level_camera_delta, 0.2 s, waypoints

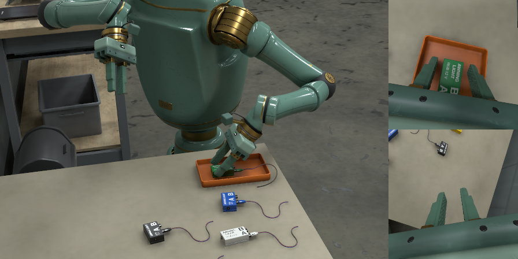R -226 655 1516, 2 76 -64, -57 -52 -64, 26. L 25 911 1539, -65 75 -10, -14 0 99, 54. Camera 939, -2 46 89, 100 4 0

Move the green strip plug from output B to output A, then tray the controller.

R500500500500500500500 L507474500
